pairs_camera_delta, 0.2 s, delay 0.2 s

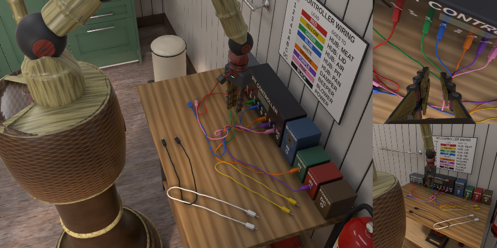R 187 -71 1458, 3 71 70, 64 53 -56, 22. Base. Camera 1088, -3 -70 -71

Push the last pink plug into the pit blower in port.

position x=-83 y=-56 z=+59 rotation rx=-0.4 ry=-22.6 rz=-22.5 | base forward=+0 left=+0 turn_left=+0.0
